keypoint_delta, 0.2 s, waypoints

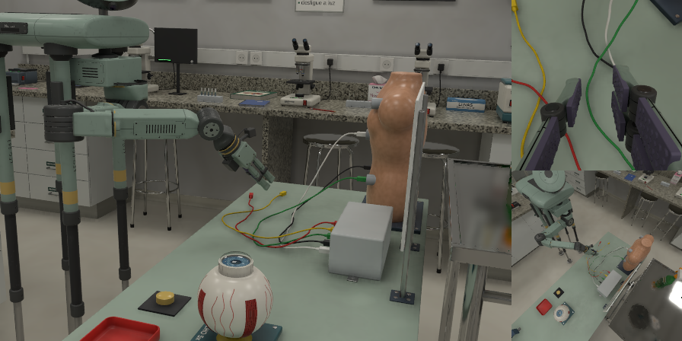R 31 419 1515, 59 71 39, 61 -9 -78, 29. Base. Camera 1294, 1 25 97, 100 -3 0

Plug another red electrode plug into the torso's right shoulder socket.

R500503524475502514487502525
